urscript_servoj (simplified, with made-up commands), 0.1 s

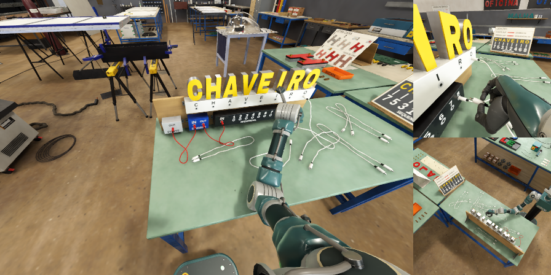R joints 35 12 28 92 -28 -73 62, 613 -525 112, 60 -13 -79, -1 -99 15, 2, tips 18 34 107, 20 55 108, 6 45 63, -10 43 56, -22 41 51. Torso joints 645. Base. Head -11 46. Camera 132 -20 548, 68 -14 -72, -20 -98 0
servoj([0.6138, 0.2054, 0.4921, 1.6008, -0.4830, -1.2711, 1.0816])
rq_move(251)
set_thumb([0.018, 0.034, 0.107])
set_index([0.020, 0.055, 0.108])
set_middle([0.006, 0.045, 0.063])
set_ring([-0.010, 0.043, 0.056])
set_little([-0.022, 0.041, 0.051])
set_torso([0.645])
set_base([0.000, 0.000, 0.0000])
set_head([-0.2000, 0.7989])

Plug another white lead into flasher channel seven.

servoj([0.5972, 0.2035, 0.4790, 1.4817, -0.4981, -1.1583, 1.1554])
rq_move(255)
set_thumb([0.018, 0.043, 0.102])
set_index([0.021, 0.047, 0.103])
set_head([-0.1988, 0.7992])
